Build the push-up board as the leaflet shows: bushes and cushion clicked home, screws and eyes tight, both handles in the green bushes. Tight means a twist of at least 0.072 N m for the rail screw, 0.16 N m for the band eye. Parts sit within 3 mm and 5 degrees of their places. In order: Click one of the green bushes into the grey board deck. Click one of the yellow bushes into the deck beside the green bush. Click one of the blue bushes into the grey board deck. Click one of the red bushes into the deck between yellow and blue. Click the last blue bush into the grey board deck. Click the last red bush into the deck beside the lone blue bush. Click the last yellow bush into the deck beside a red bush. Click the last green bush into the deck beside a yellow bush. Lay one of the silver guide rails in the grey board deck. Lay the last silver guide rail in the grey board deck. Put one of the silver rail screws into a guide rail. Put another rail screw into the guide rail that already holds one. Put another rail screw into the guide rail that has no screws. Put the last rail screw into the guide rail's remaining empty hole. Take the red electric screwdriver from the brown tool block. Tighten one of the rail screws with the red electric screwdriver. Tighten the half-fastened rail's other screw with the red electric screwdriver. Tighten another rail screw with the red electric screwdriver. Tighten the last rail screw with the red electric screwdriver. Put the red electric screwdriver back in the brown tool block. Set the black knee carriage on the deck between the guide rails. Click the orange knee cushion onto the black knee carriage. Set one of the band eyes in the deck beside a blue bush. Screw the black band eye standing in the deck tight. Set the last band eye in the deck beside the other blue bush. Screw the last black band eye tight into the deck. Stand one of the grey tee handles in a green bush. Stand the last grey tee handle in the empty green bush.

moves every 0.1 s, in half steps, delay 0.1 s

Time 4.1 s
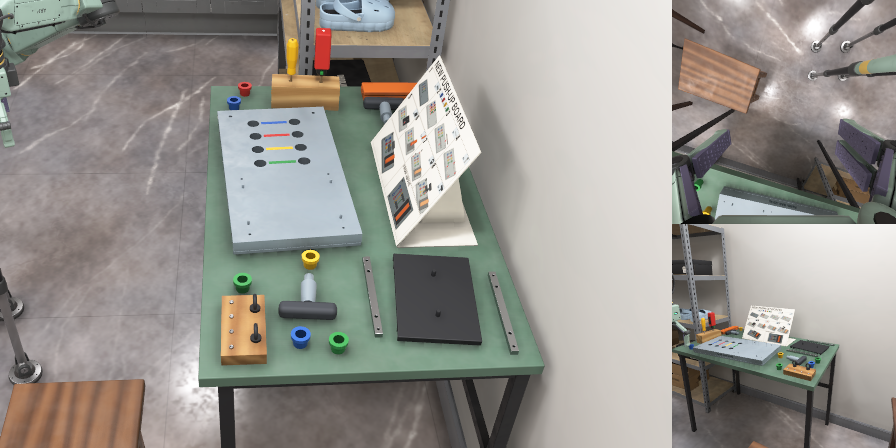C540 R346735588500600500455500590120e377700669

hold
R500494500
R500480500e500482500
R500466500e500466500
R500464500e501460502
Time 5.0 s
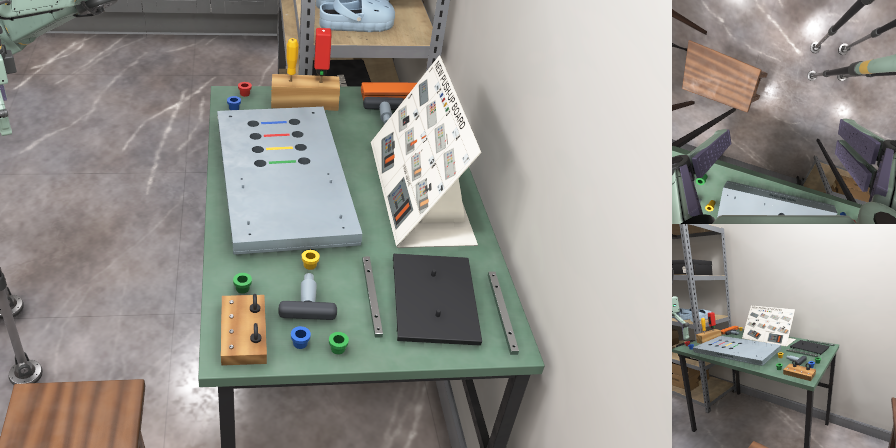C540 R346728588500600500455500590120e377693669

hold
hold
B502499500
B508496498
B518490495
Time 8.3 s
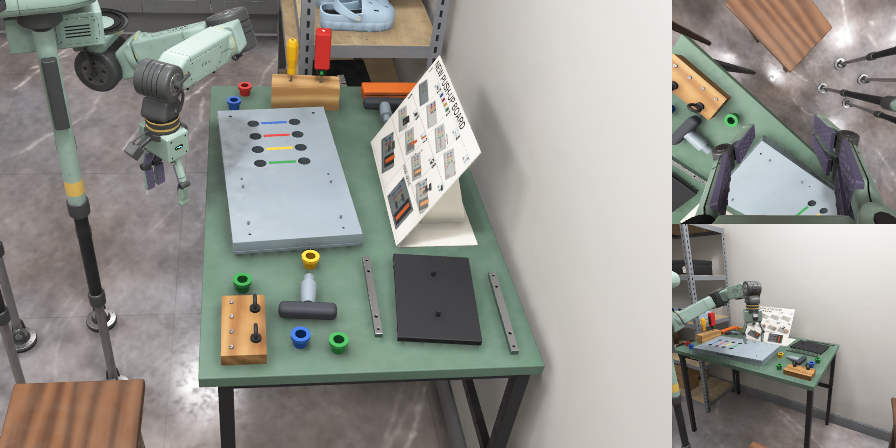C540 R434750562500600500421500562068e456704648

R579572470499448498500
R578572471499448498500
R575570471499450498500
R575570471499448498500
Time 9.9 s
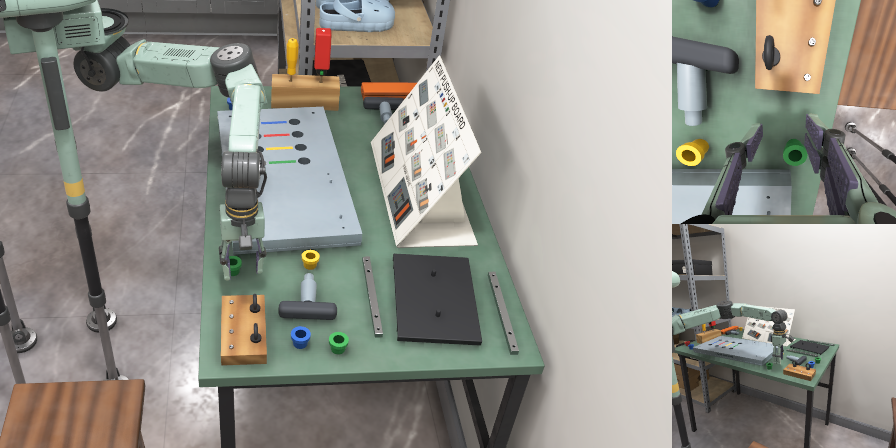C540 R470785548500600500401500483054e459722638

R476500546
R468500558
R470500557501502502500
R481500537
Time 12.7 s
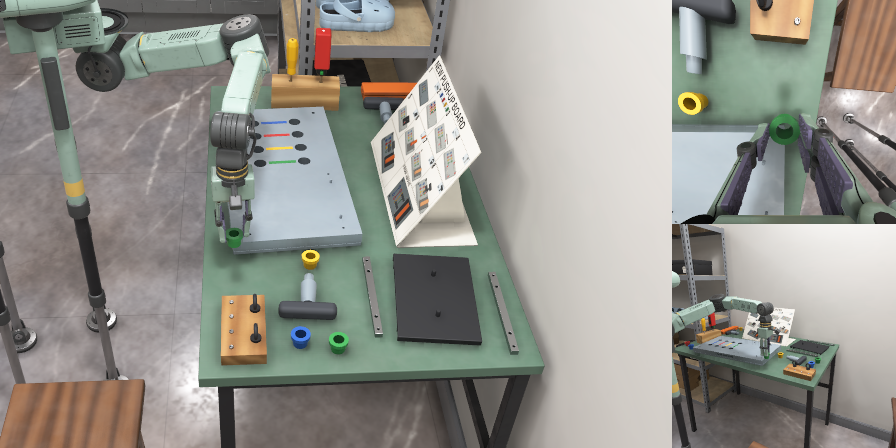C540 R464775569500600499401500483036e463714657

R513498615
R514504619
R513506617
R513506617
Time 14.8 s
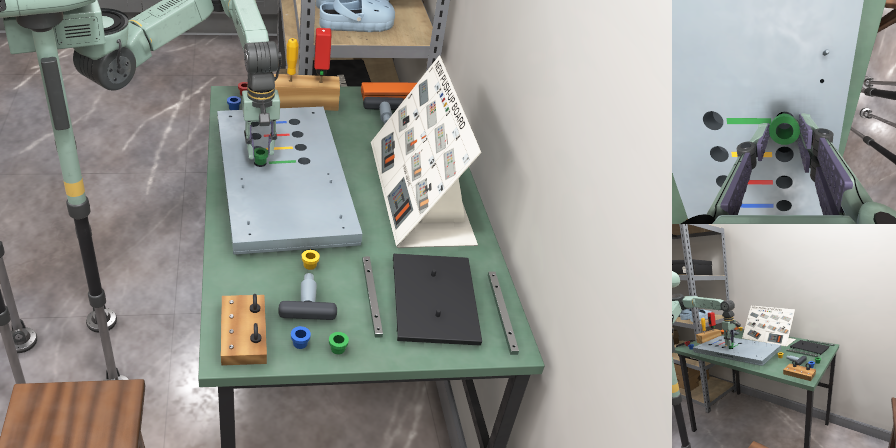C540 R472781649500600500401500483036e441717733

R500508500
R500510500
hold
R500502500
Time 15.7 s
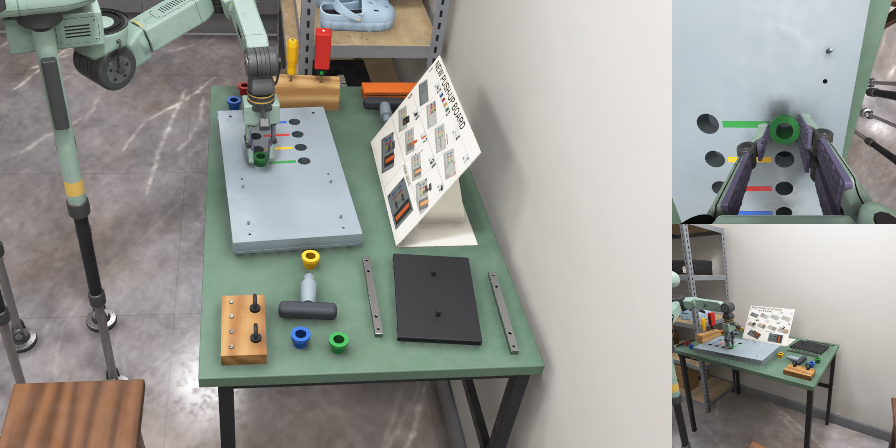C540 R472785649500600500401500483036e442718734

hold
hold
hold
R500500500500500500512
hold
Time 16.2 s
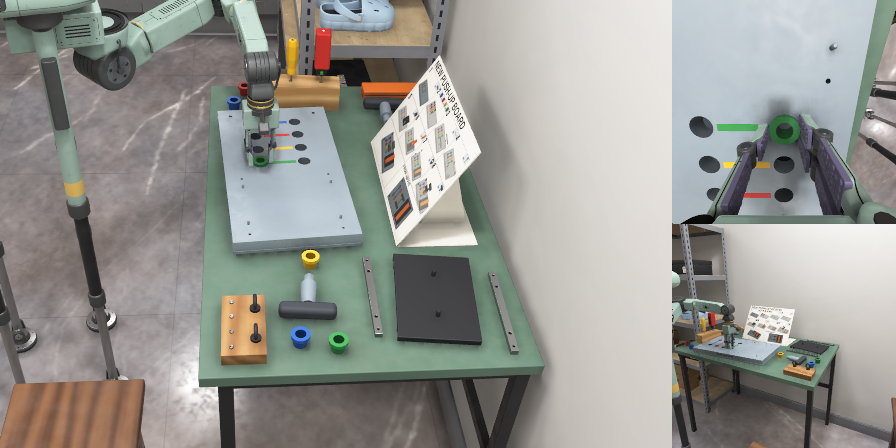C540 R472786649500600500401500483036e442720734

R502498499
R502496499
R500490500
R497488500
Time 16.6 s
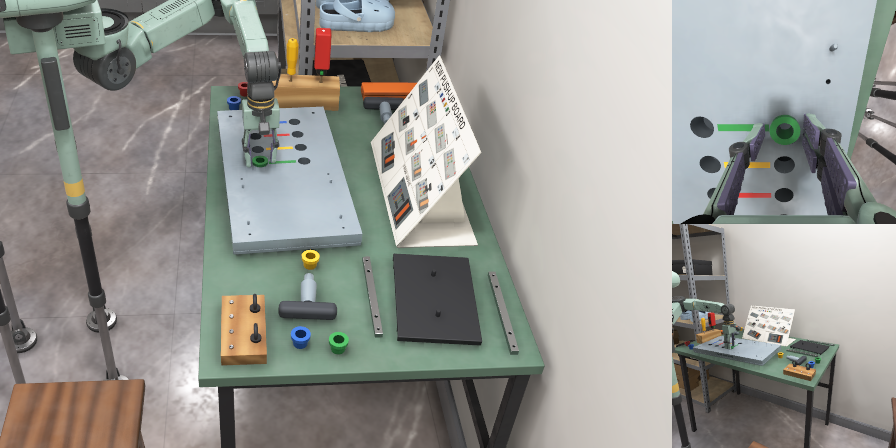C540 R472786649500600500401500483049e442720734

hold
hold
R500500500
hold
R500498500500500500472
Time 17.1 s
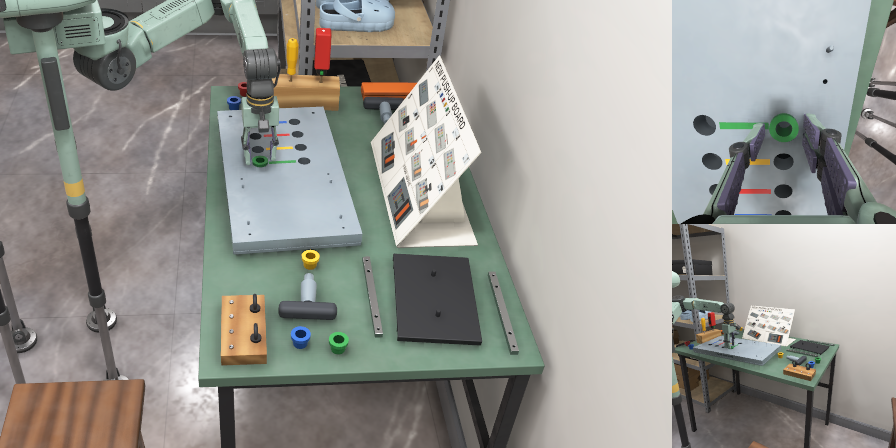C540 R472785649500600500401500483049e442720734

hold
hold
hold
R500504500
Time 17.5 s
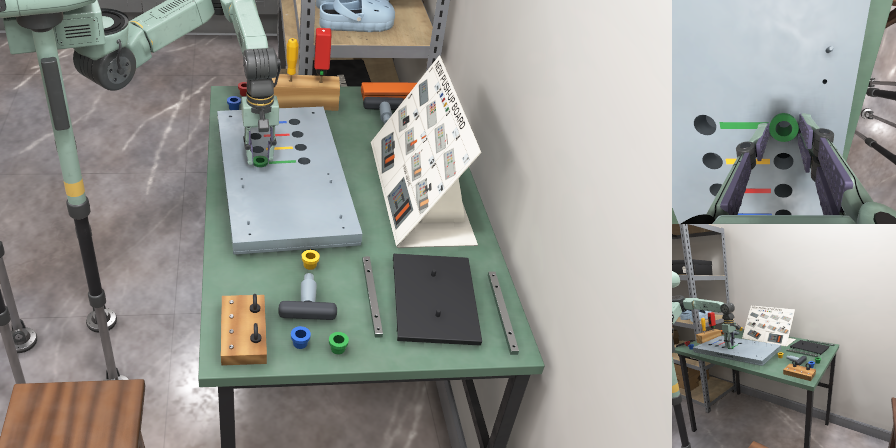C540 R472784648500600500401500483033e442719734

R500510500
R500518500
R500520500
R500528500
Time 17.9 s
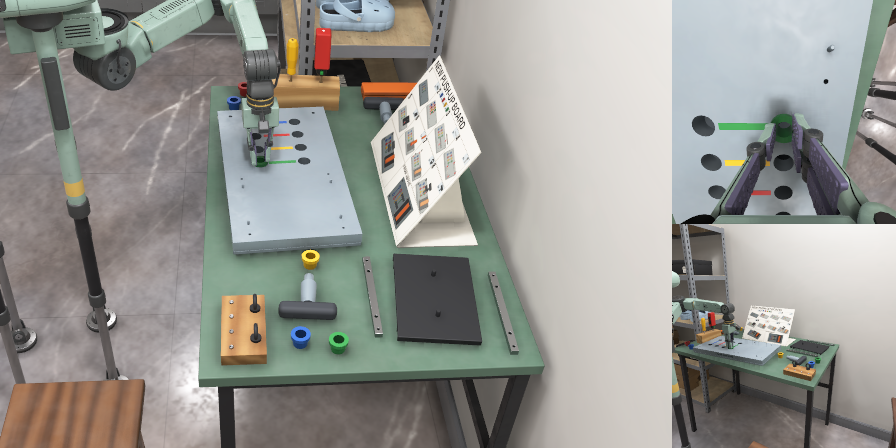C540 R472785649500600500401500483021e442720734

R500530500501500502500
hold
hold
R498512501
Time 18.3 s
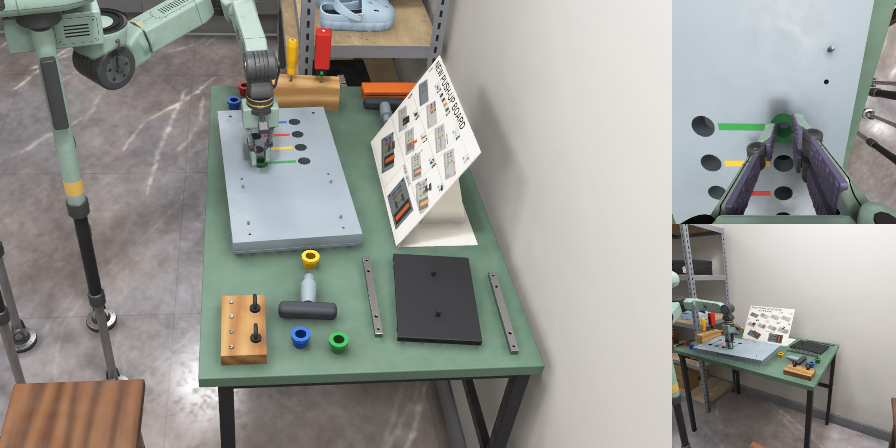C540 R472786648500600500401500483020e442720733

R498498501
R498496501
hold
R500498500
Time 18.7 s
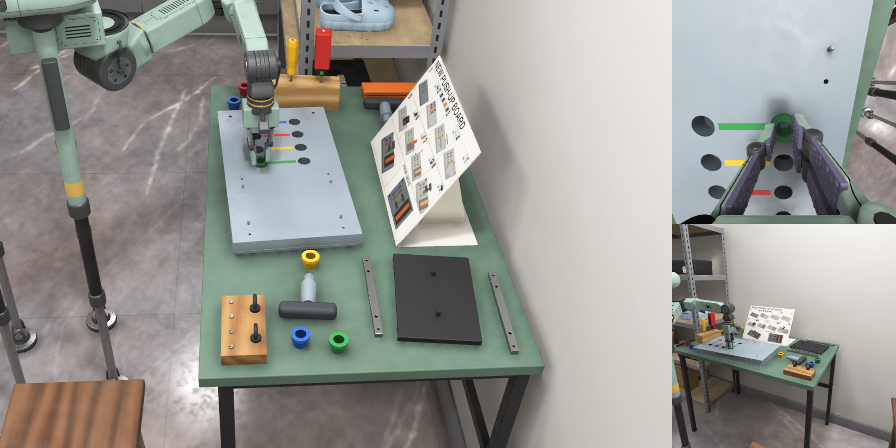C540 R472785649500600501401500483021e442720733

hold
R502498499500500500532
hold
R501496502
R501500502
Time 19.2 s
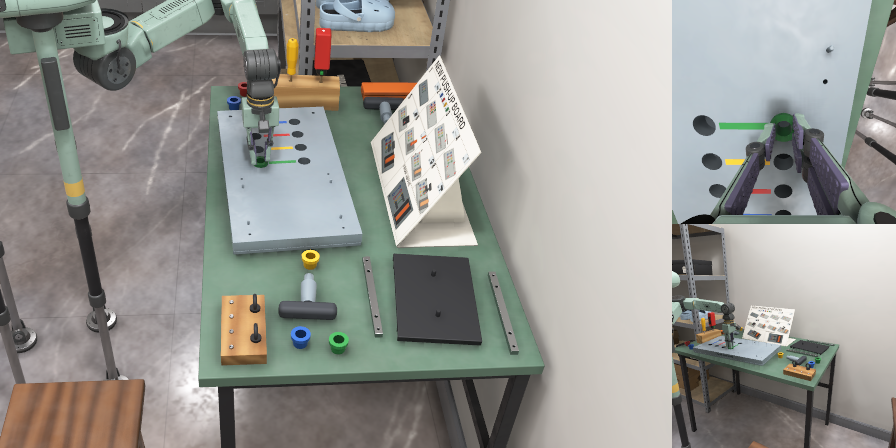C540 R472785648500600501401500483024e442719733

R501502502
R500510500
R500516500
hold
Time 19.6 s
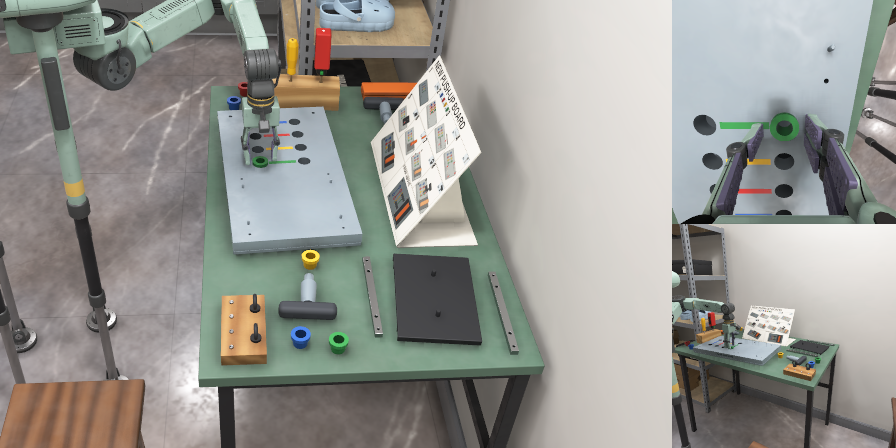C540 R472785649500600501401500483053e442719733

hold
hold
R500500500500500500474
hold
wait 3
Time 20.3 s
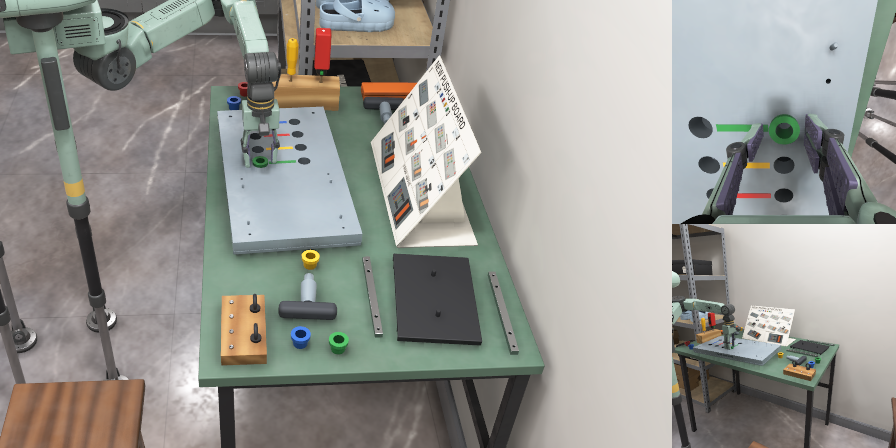C540 R472787649500600501401500483053e442720733

hold
hold
hold
hold
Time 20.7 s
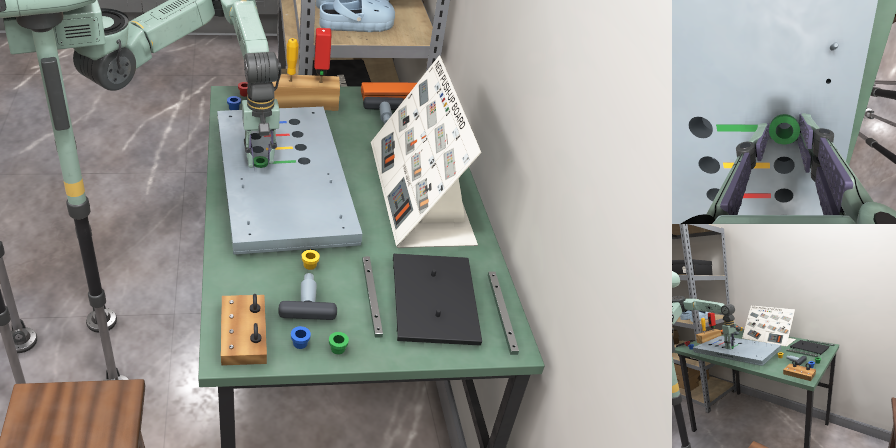C540 R472787649500600501401500483037e442720733

hold
hold
R500498500
R500494500
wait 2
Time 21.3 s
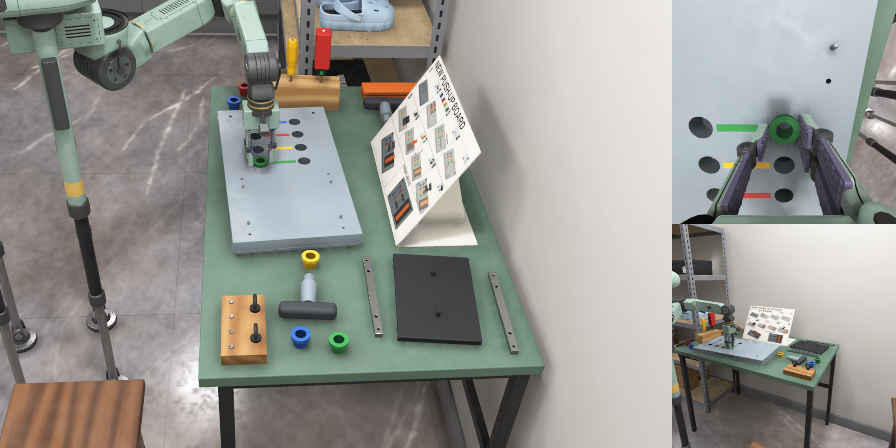C540 R472787649500600501401500483036e442720733

R500492500500500500518
hold
R500492500
R500496500
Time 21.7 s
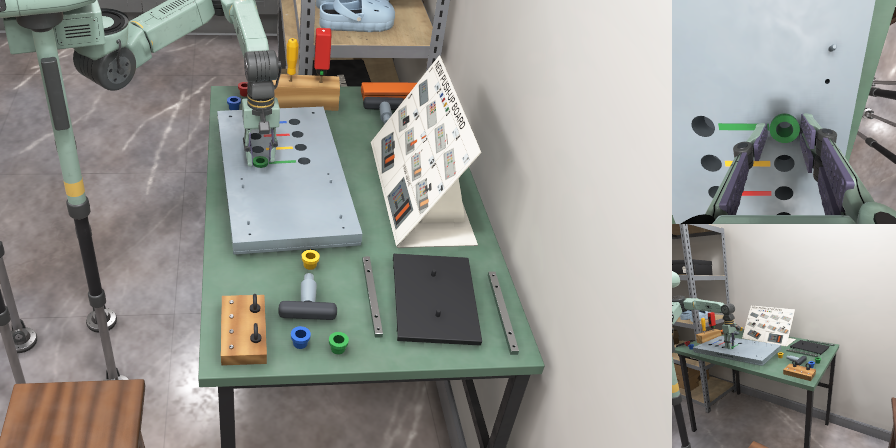C540 R472786649500600501401500483046e442720733

R500492500
R500484494
R511474470
R525470440
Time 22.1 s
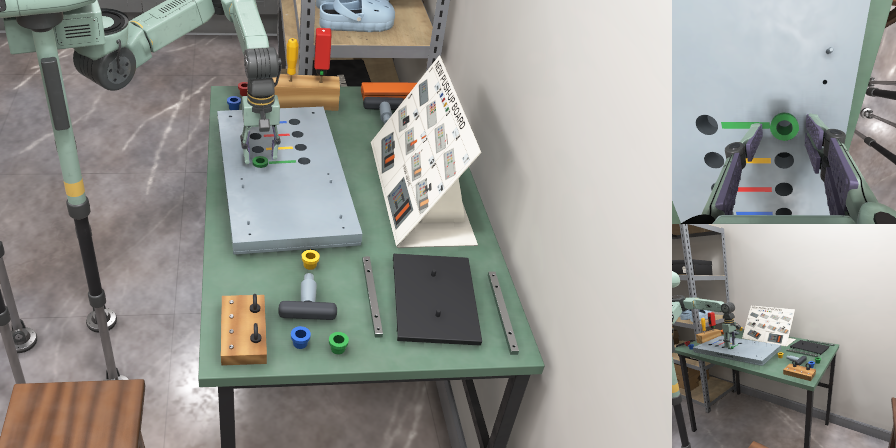C540 R473783648500600501401500483055e442719733

R536482415
R541496400
R541504397
R543506396
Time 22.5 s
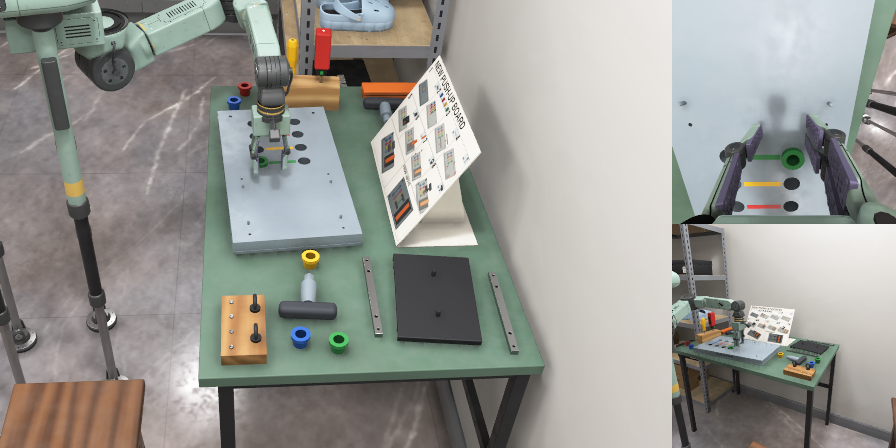C540 R480780630499600501401499483055e453717719

R544506394
R543506396
R543504396
R543504396
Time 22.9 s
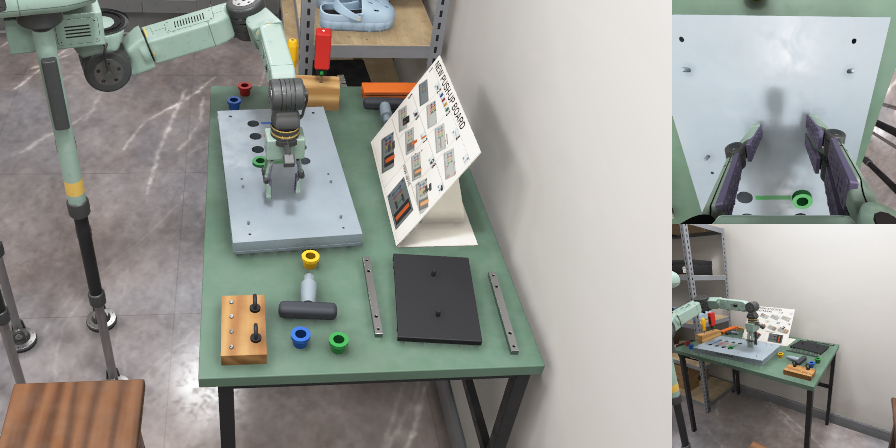C540 R489781609499600501401499483055e462718697

R544506394
R544506394
R544506394
R543508399
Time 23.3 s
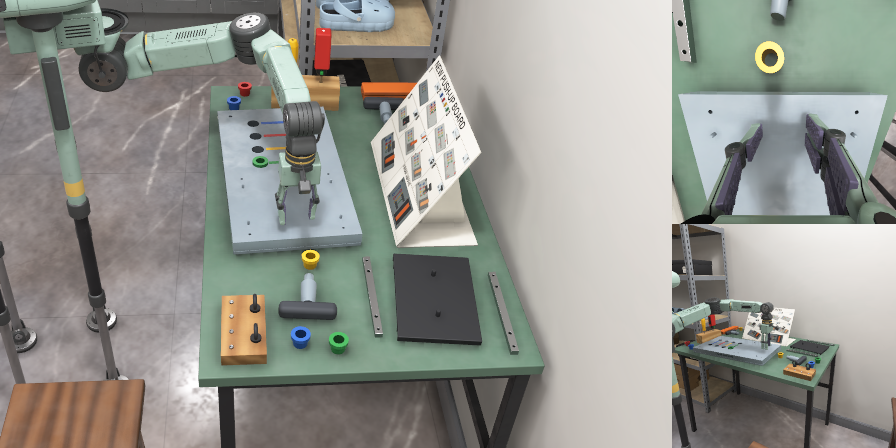C540 R497782587498600501401499483055e466721674

R539516404
R534524419
R521520454
R510512484
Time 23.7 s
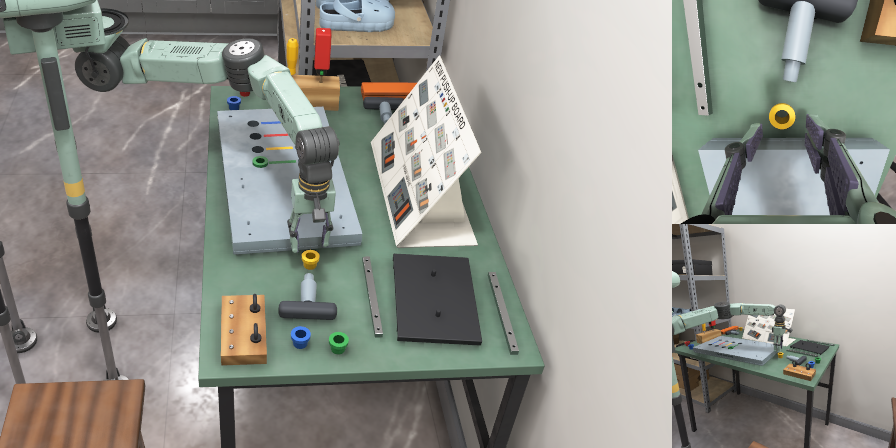C540 R504785569498600501401499483055e464725650

hold
hold
hold
hold
R498522501499502498500
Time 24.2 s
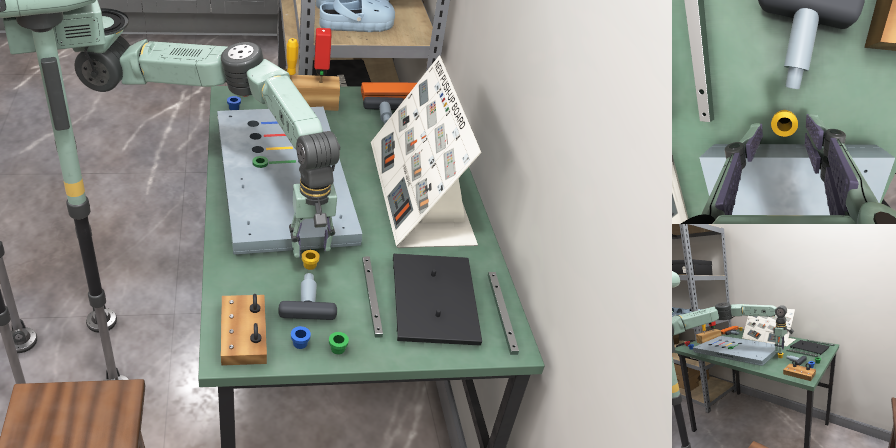C540 R505786568499600501401500483055e463726648

R497542500
R498536501
hold
hold
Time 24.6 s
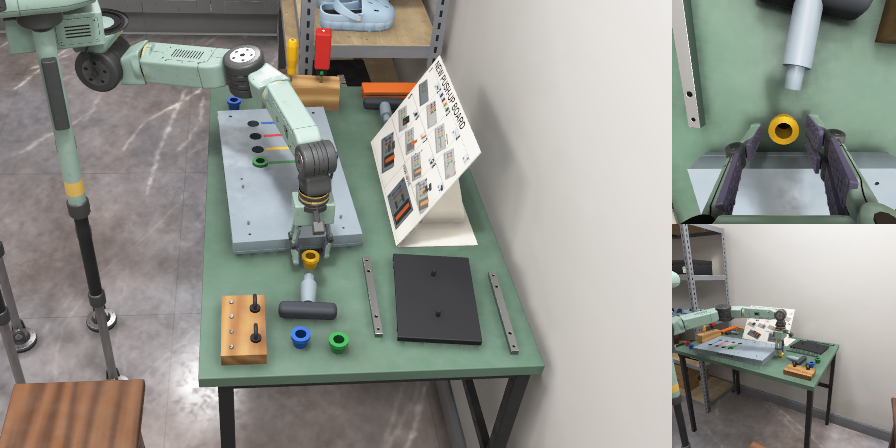C540 R505792568500600500401500484055e464729649

hold
R500500500500500500470
hold
hold
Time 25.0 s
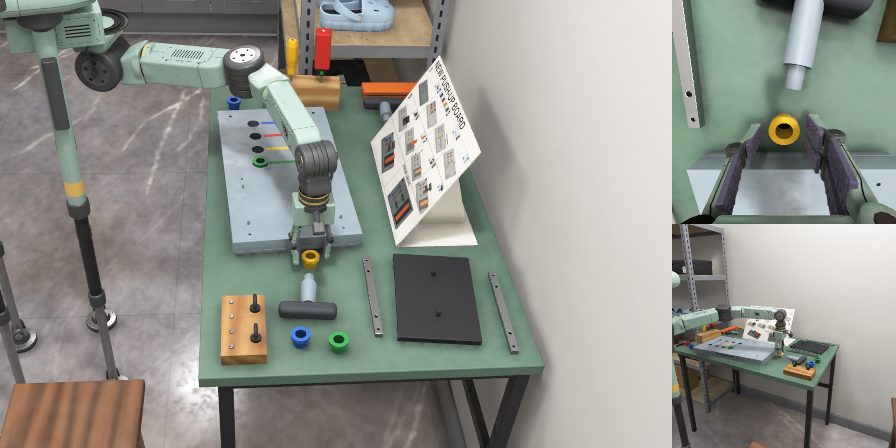C540 R505792568500600500401500484054e464729649

hold
hold
hold
hold
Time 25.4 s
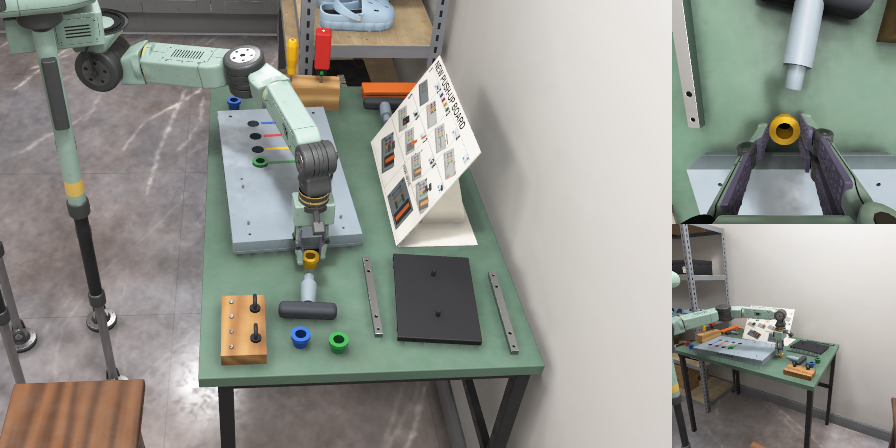C540 R505792568500600500401500484037e464729649

hold
R500494500
R498462501
R496428508
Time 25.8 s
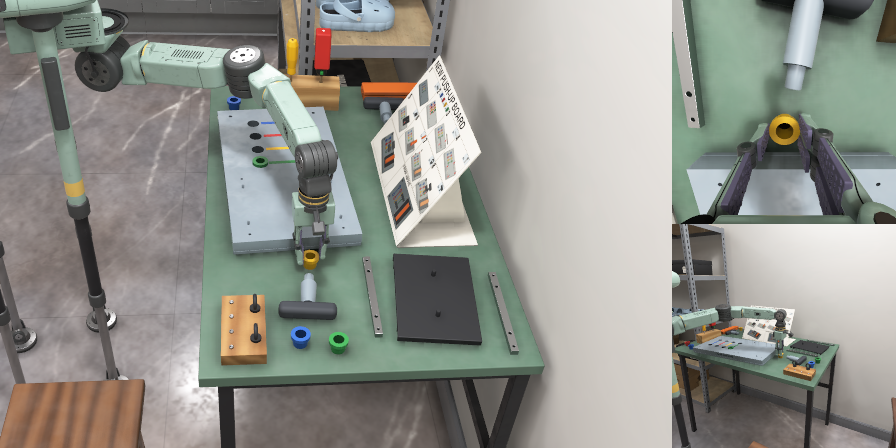C540 R505791568500600500401500484036e464729649

R489414530
R480426554
R472452581
R463480599
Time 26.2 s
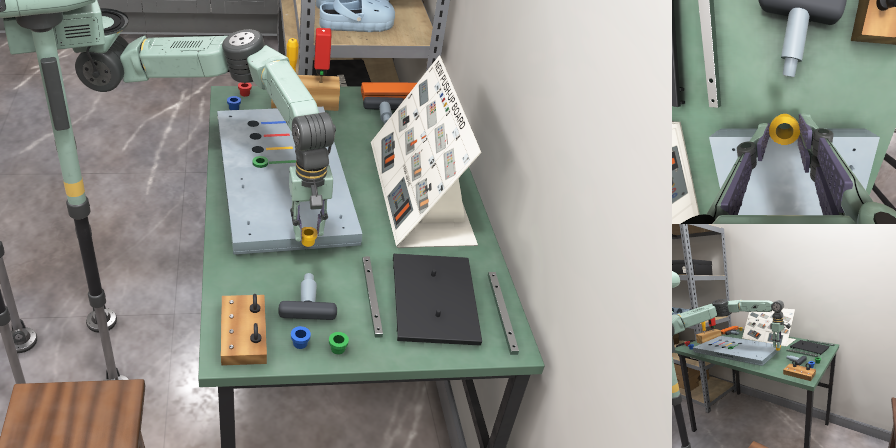C540 R503776574501600500401501484036e464720656

R460498610
R459504613
R459506613
R461508612
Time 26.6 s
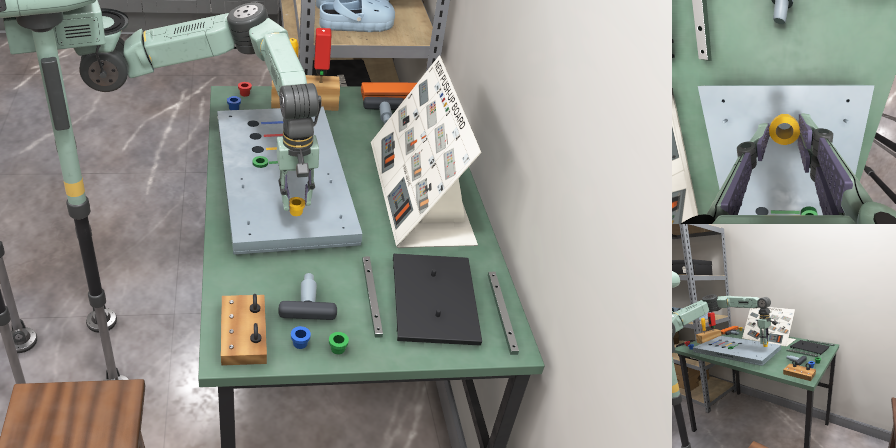C540 R495774595501600500401501484036e465716681

R460506610
R460506610e467506609
R459506613e458506609
R461508614
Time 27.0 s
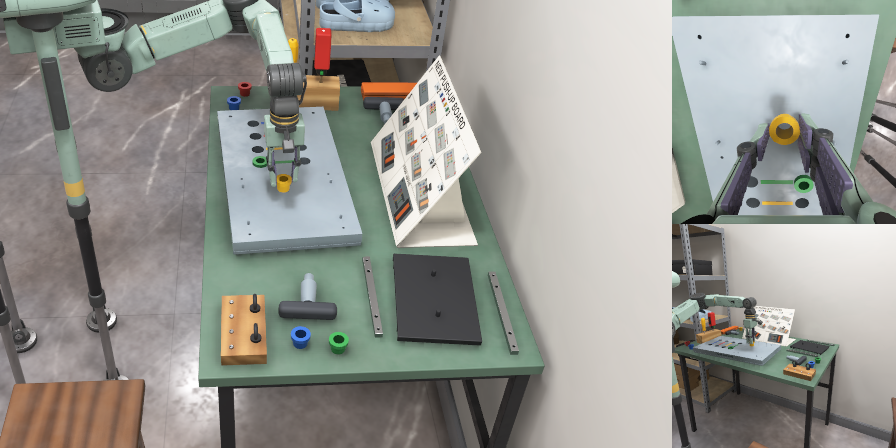C540 R487775618501600500401501484036e459715704

R460508610
R460508610
R460506610
R461508609
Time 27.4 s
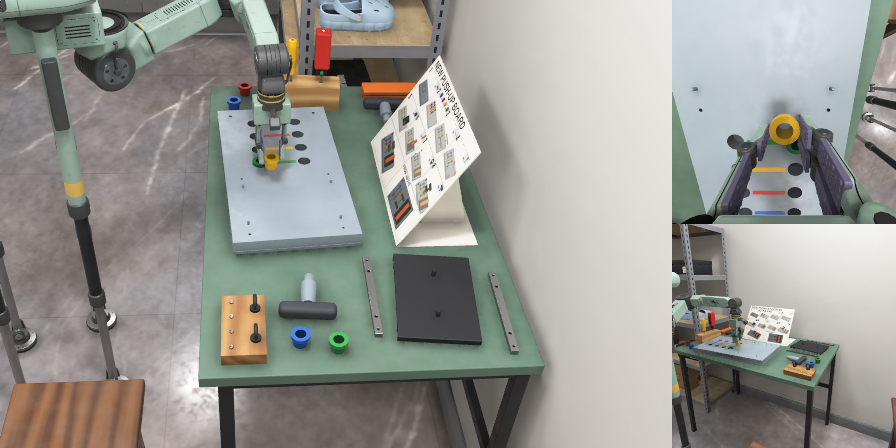C540 R478776641501600500401501484036e447716726

R463516602
R469522584
R482518550
R494510518
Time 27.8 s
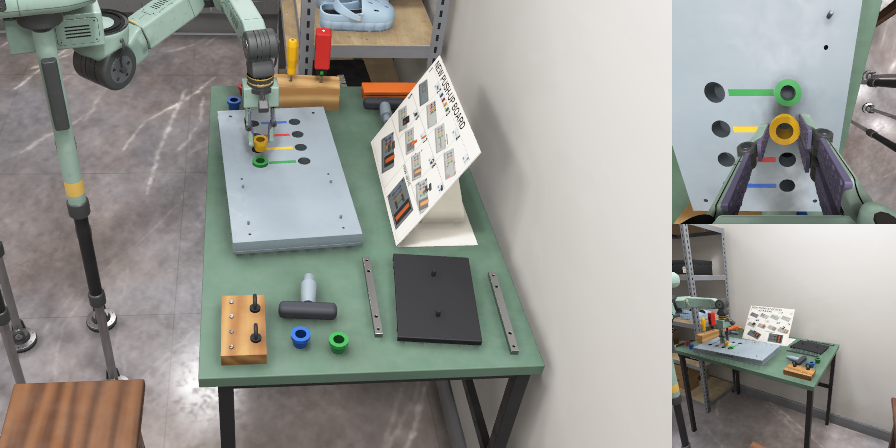C540 R471779661501600500401501484036e431719743

hold
R500502500
hold
hold
R499504498
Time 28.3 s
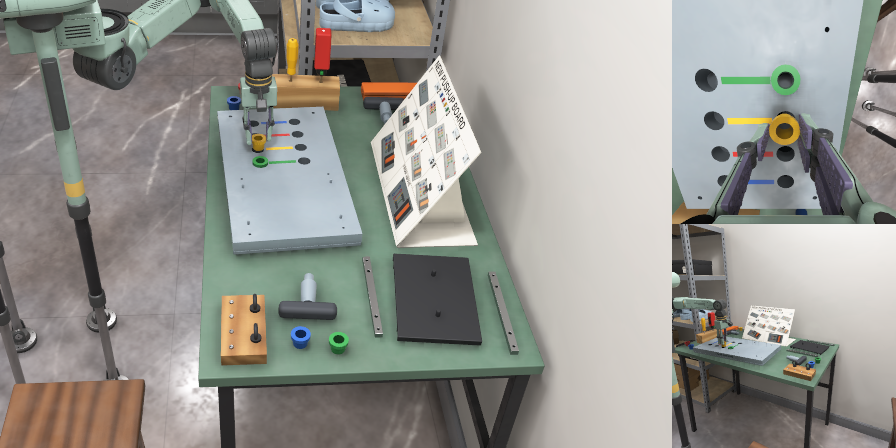C540 R470780664500600500401500484036e430719744

R499508498
R499512498
R500510500
R500508500
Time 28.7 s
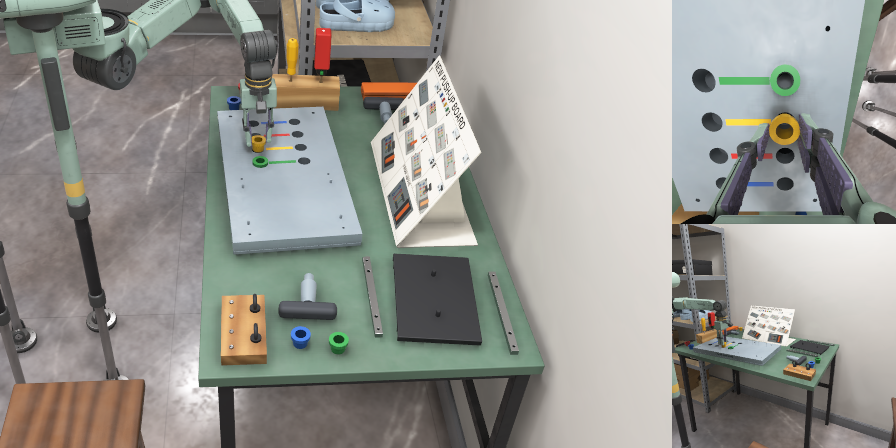C540 R470782663500600500401500484036e430720744

hold
hold
hold
R500516500
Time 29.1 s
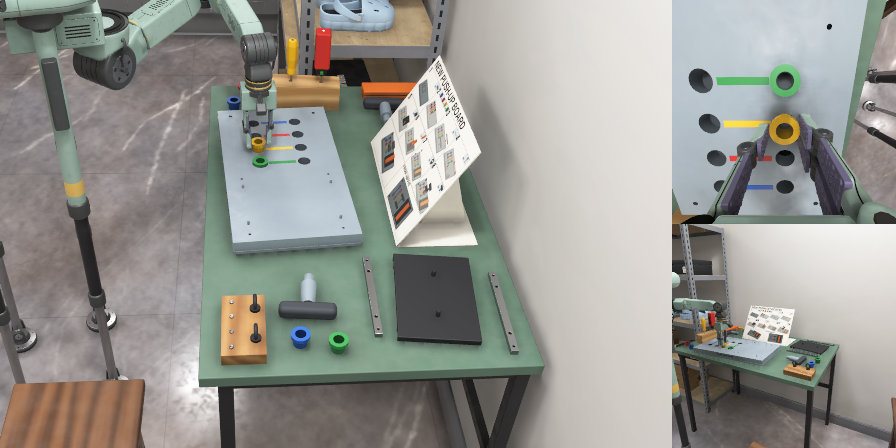C540 R470783663500600500401500484036e430720745

R500530500
R500524500
hold
hold
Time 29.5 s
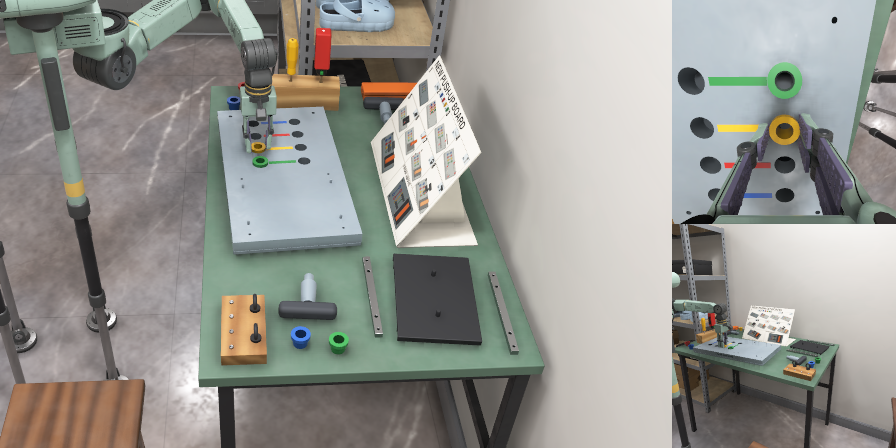C540 R470787663500600500401500484036e431722745

hold
R500502500500500500512
R500500500
hold
R500496500
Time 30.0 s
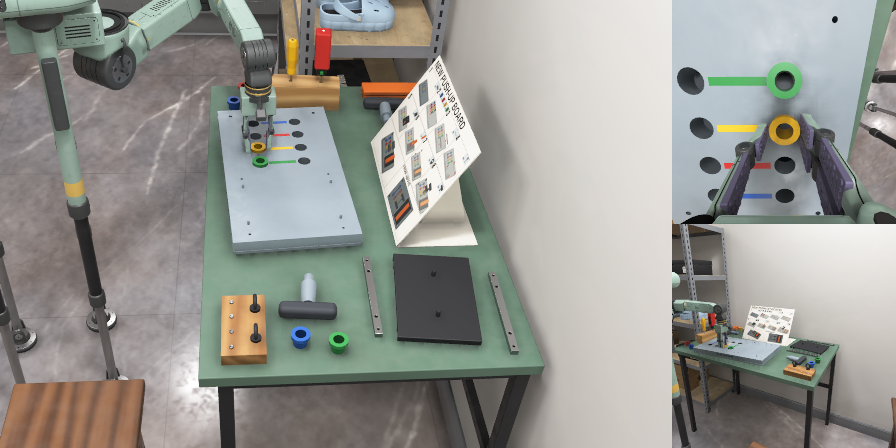C540 R470787663500600500401500484042e430722745

R500492500
R498488501
R498490501
hold
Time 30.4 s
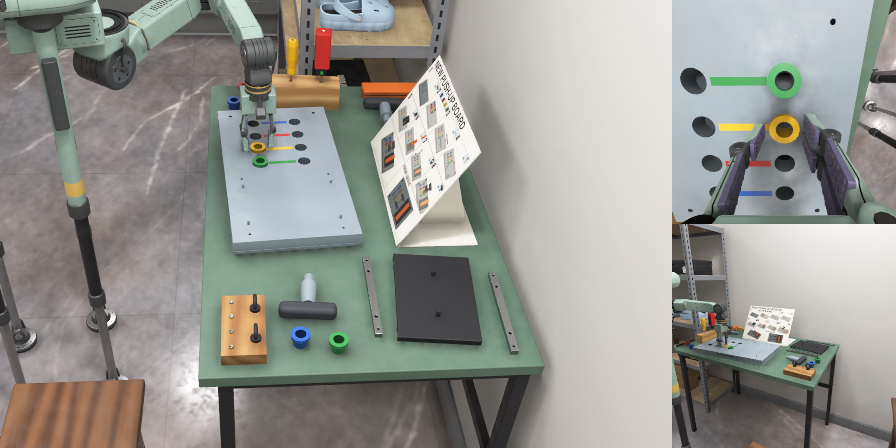C540 R470785663500600500401500484048e430721745

hold
hold
R500500500500500500472
R500498500
R500500500
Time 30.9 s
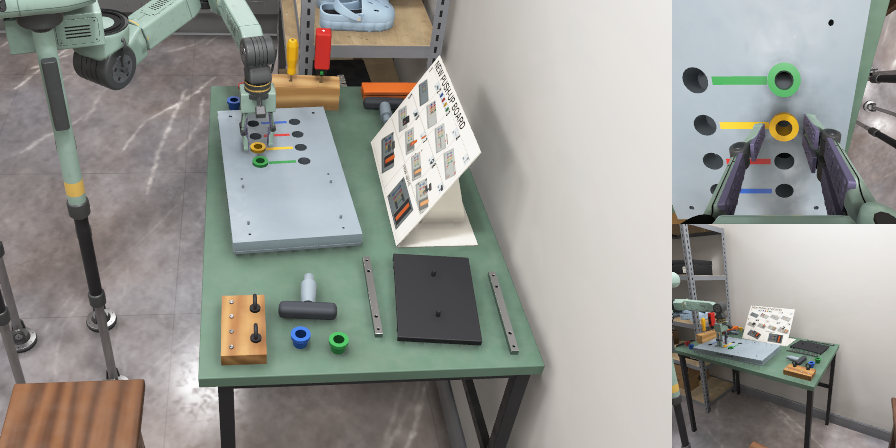C540 R470785664500600500401500484047e430721745

R500504500
R500512500
R500516500
R500522500
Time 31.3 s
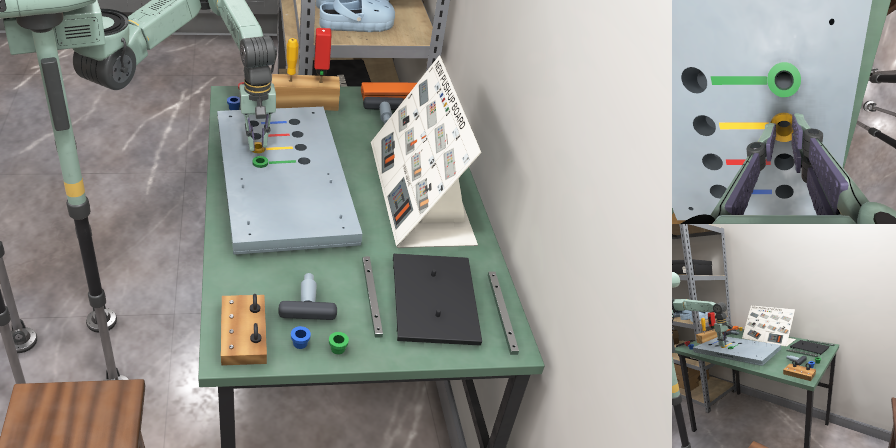C540 R470785664500600500401500484020e430722745

R500530500
hold
hold
R500514500
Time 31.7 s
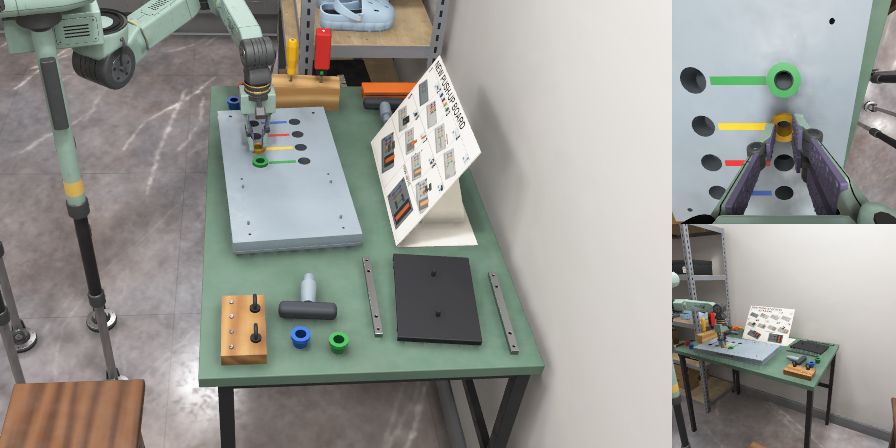C540 R470786664500600500401500484020e430722745

R500500500
R500496500
hold
hold
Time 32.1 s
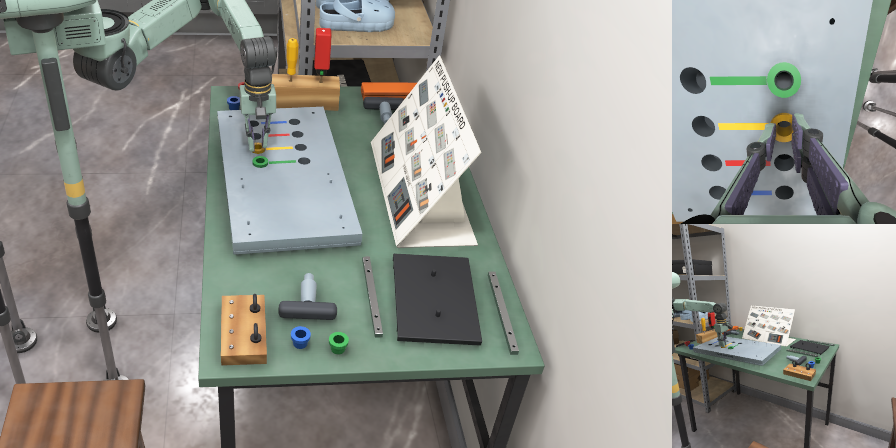C540 R470785664500600500401500484020e430721745

hold
R502498499500500500532
hold
hold
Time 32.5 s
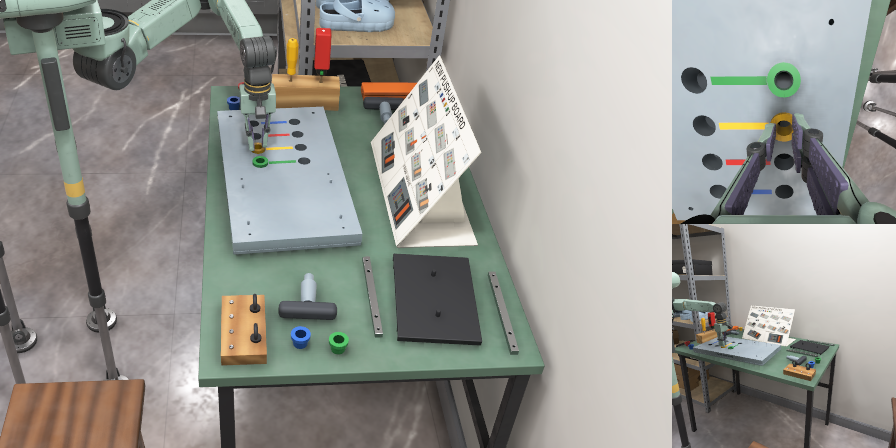C540 R470785663500600500401500484022e430721745

R501502502
R501510502
R500516500
hold
